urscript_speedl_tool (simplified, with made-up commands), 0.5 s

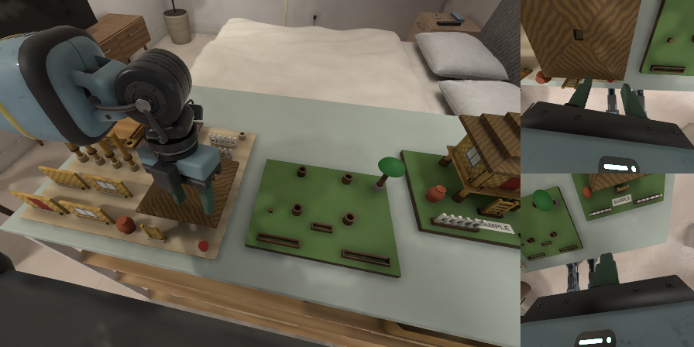R 404 181 147, 1 100 0, 98 -1 -21, 0. L -119 349 216, 1 99 -13, 93 -5 -36, 52. Base. Head 12 51. Camera 460, 0 78 63, 100 0 0

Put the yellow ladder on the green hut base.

right: speedl(in_tool([0.000, 0.000, 0.000, 0.00, 0.00, 0.00]), a=5)
right: rq_move(255)
left: speedl(in_tool([-0.090, -0.143, 0.053, 0.02, -0.25, -0.28]), a=5)
left: rq_move(134)
set_base([0.000, 0.000, 0.000])
set_head([0.00, 0.00])
